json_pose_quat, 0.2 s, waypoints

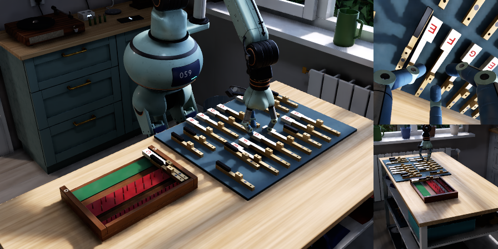R 584 -139 100, -1 3 -100, -1 100 3, 34, tips 0 -25 147, 22 12 146, -22 12 146. Base. Camera 1351 -1066 837, -65 55 -52, 65 76 -1
{"arm": {"position": [0.584, -0.139, 0.100], "rotation": [0.004, 0.007, -1.000, -0.013], "gripper": 0.034, "thumb": [0.000, -0.025, 0.147], "index": [0.022, 0.012, 0.146], "middle": [-0.022, 0.012, 0.146]}, "base": [0.000, 0.000, 0.000]}

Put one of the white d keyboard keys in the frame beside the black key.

{"arm": {"position": [0.595, -0.087, 0.100], "rotation": [0.004, 0.007, -1.000, -0.014], "gripper": 0.035, "thumb": [0.000, -0.026, 0.147], "middle": [-0.021, 0.013, 0.147]}}
